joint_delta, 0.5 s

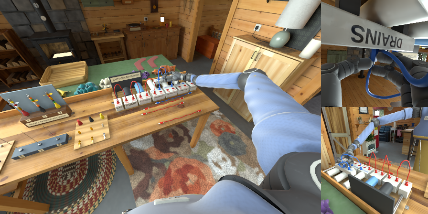R joints 76 43 -112 57 22 27 -1, 1112 -342 144, 71 67 -22, -69 72 -7, 2, tips 0 -16 159, 15 13 160, -15 4 160. Torso joints 758. Base. Head -16 46. Camera 111 -9 763, 68 -20 -71, -28 -96 1

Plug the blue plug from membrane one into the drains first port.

R509510500522492491494498t500523485i500482489m500483488 B500500500
